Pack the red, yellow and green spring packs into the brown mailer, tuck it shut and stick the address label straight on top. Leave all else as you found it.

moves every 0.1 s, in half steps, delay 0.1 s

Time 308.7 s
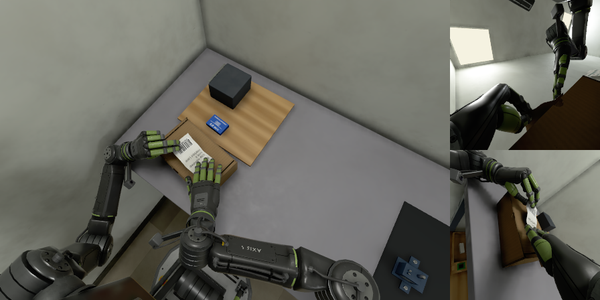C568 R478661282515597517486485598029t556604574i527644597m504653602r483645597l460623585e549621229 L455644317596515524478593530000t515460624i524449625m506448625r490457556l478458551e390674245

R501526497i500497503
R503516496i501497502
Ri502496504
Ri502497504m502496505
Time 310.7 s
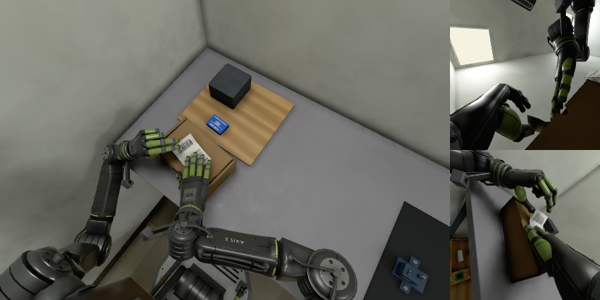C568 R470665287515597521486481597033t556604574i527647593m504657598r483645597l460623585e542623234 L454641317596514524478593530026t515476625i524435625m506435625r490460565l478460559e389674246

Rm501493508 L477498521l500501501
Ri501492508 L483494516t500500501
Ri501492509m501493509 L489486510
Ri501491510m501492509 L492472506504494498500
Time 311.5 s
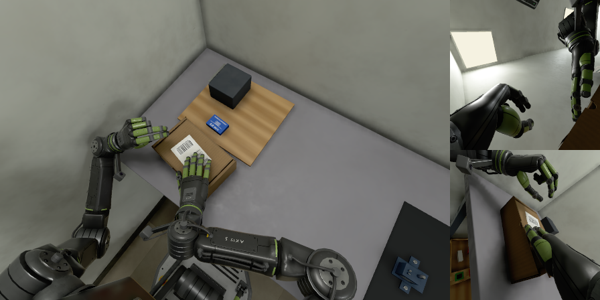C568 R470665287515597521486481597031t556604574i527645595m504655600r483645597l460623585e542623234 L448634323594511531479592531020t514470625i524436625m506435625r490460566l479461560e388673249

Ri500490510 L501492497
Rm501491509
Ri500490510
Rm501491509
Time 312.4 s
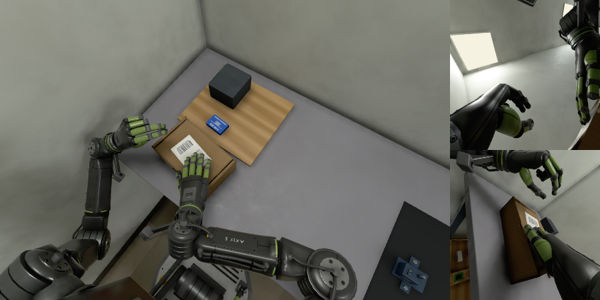C568 R470664287515597521485481597029t556604574i527644596m505654601r483645597l460623585e542623234 L448631323593510535478592532020t514470625i524435625m506435625r490460566l479461560e388673249

Ri500490511
Rm500490511
R505502497 Lt501511500i500489500m500489500
R506478503i500491509 Lt501523500i500477500m500477500
R503464510490500498500i499491509 Lt500528499i500473500m500474500
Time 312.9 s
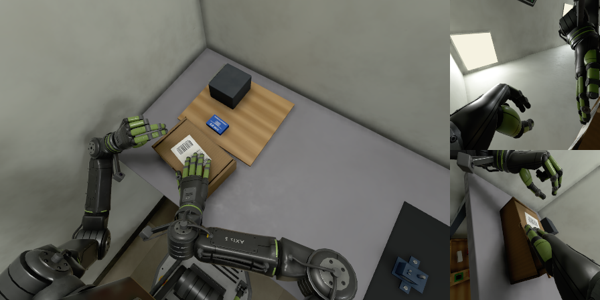C568 R470664287515597521485481597028t556604574i527643598m504653603r483645597l460623585e542623234 L448631323593510535478592532025t515473625i524433626m506433626r490460566l479461560e388673249

R494464514i499492506m500492507 Lm500482499
R484476517i499502498m500501498
R478492518i500509491m500509491 Lt500503500m500497500
R481512515
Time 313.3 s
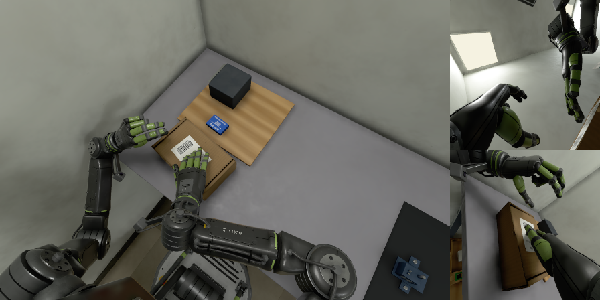C568 R469658290515597517485485598019t556604574i526633607m505643612r483645597l460623585e540619236 L448632323593510535478592532078t515500624i524406626m506407625r490460566l479461560e388673249

R490530507i500506494m500506494
R498538501m500502497
R502532499
R503510496i500500499
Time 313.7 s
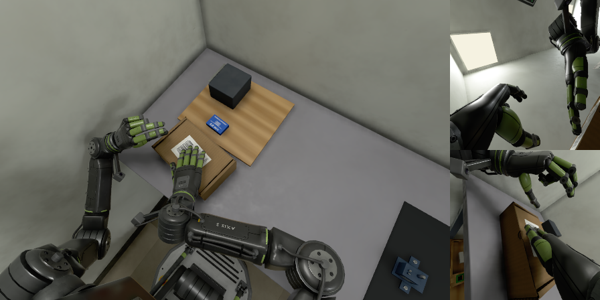C568 R466662293515597517485486598029t556604574i527643597m505652603r483645597l460623585e536622237 L448632324593510535478592532080t515501624i524406626m506405625r490460566l479461560e388673249

R501480497i501499500m501499502
R497462504m501499502
R488460511i501499502m500499502
R483476516i500499502
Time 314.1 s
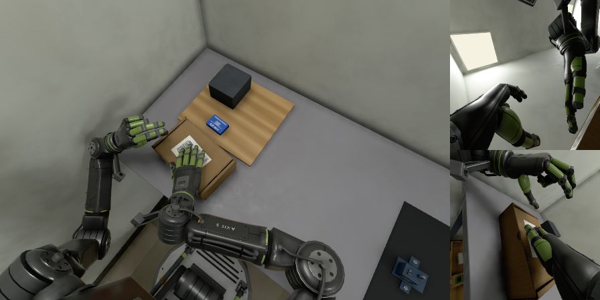C568 R466661293515597518485485598030t556604574i526644595m505654601r483645597l460623585e536621238 L448632323593510535478592532080t515501624i524406626m506405625r490460566l479461560e388673249

R480494517
R483512516e476516506
R490528507e483532498
R498536501m500500499 Le493498499
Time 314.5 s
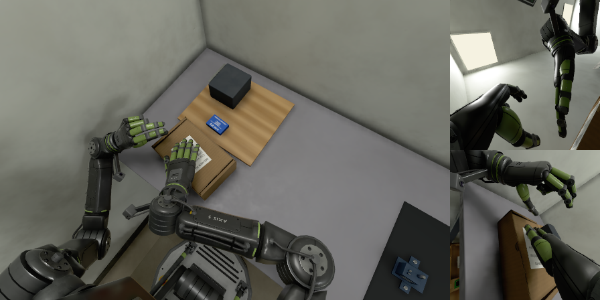C568 R461659297515597517485486598029t556604574i527643597m505654602r483645597l460623585e531621240 L448632323593510535478592532080t515501624i524406626m506405625r490460566l479461560e388673249

R501534497
R501524497m500500499
Rm501498503
R502498499m501498502
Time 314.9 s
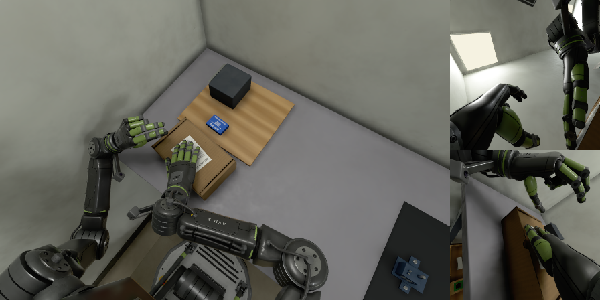C568 R461664297515597519485483597032t556604574i526646593m503656598r483645597l460623585e531625239 L448631323593510535478592533080t515501624i524406626m506405625r490460566l479461560e388673249

R502472499i502496504m502497504e498476510
R502450495i502496504m501496505e499458514
R499434485m500498503e499454514
R493430470i500501500m500500501e498456513 L502496495500500500500
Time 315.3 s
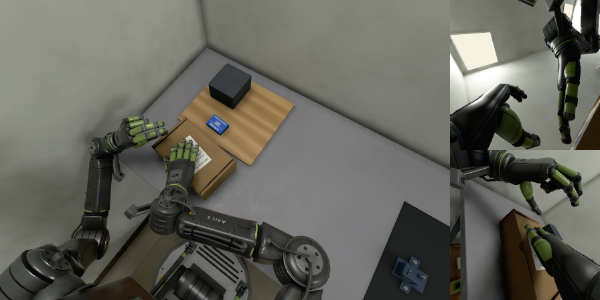C568 R461660297515597518485485598029t556604574i527642597m505654602r483645597l460623585e531621240 L448632324593510535478592532080t515501624i524406626m506405625r490460566l479461560e388673249

R488428452i499501499e499436514
R484432440e499416514
R484444436m500501498e495408512
R487462441e495420507 Le500502500
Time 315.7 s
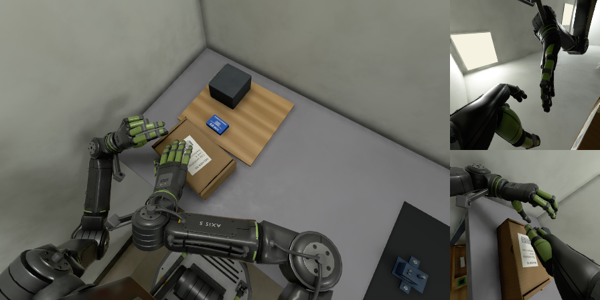C568 R459647290515597517485485598029t556604574i527643597m505654602r483645597l460623585e531608242 L448631323593510535478592532080t515501624i524406626m506405625r490460566l479461560e388673249

R491476457e495444503
R494484476m500501498
Rm500502497
R500496496
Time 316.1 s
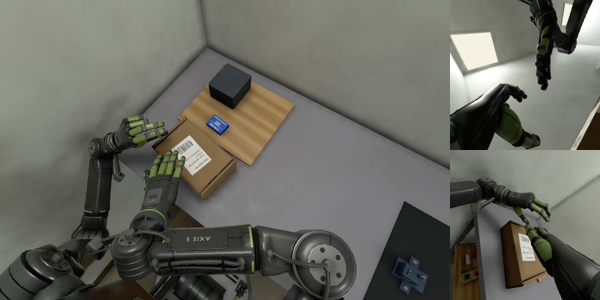C568 R457639280516597517485485598028t556604574i527643597m505652605r483645597l460623585e531596243 L448632323593510535478592532080t515501624i524406626m506405625r490460566l479461560e388673249

Rm500503497
hold
Rm500503496
Rm500502497
